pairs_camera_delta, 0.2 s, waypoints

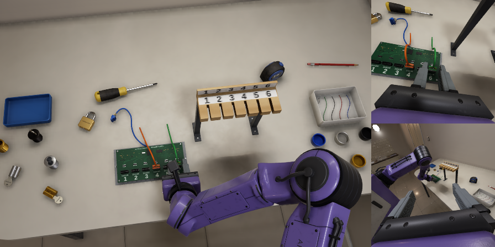R 521 176 539, -87 -24 42, 42 -82 40, 94. L -22 120 970, -11 -43 89, 99 -11 7, 29. Camera 989, 2 -40 -92

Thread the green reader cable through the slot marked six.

R: position x=+0 y=+0 z=+0 | L: position x=+0 y=+2 z=+7
